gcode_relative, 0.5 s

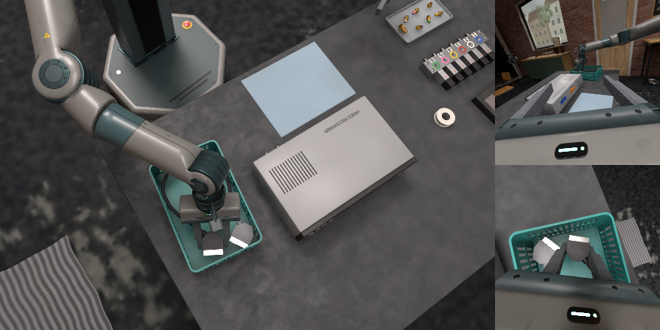R 846 -421 23, 31 -25 -91, -63 -78 0, 51. L 653 213 237, 29 -95 -10, -96 -29 -4, 128. Camera 955 -480 974, -20 26 -95, 68 73 6

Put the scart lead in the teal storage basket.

T1 G91 G1 X0.3 Y0.0 Z-0.2 A0.0 B0.2 C0.0 S62.8
